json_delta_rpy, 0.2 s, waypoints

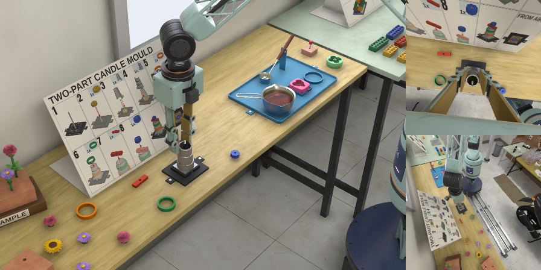R 839 223 102, 0 0 -100, -61 -79 0, 38. Camera 658 1598 1253, 6 -77 -63, -100 -9 0

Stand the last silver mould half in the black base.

{"arm": {"position": {"x": -0.3, "y": 0.1, "z": -2.9}, "rotation": {"roll": 0.0, "pitch": 0.1, "yaw": 0.0}, "grip": 0.19}}
